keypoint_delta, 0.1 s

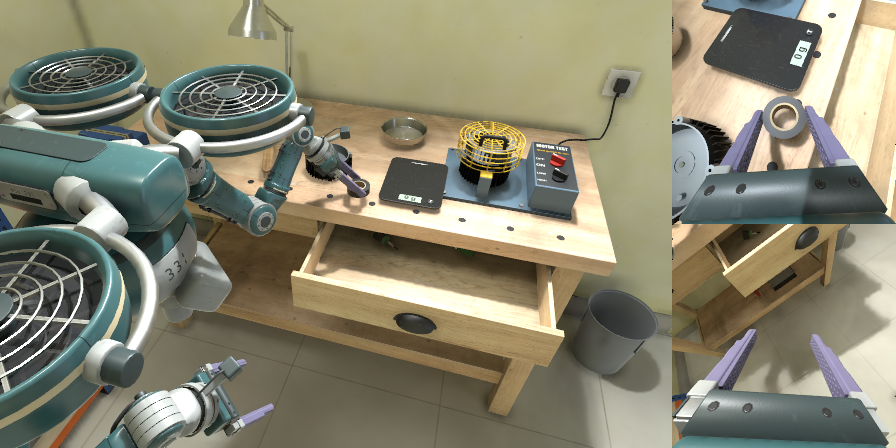R -147 717 392, 36 72 59, 59 32 -74, 80. L 59 696 958, 65 75 12, 16 1 -99, 61. Camera 905, 0 66 75, 100 0 0

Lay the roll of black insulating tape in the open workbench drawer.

R500500500 L514500454499497498513496479
